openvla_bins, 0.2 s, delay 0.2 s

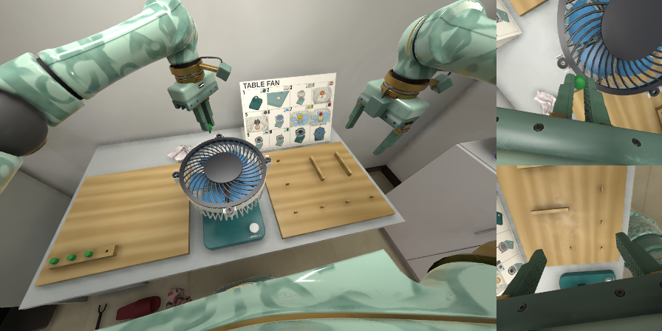R 301 -76 430, 0 61 80, 33 75 -57, 92. L -113 -115 458, 12 66 74, -47 69 -54, 14. Base. Camera 1366, 0 -61 -79

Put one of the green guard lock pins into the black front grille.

128 128 128 128 128 128 213 129 128 129 128 128 128 24 128 128 128
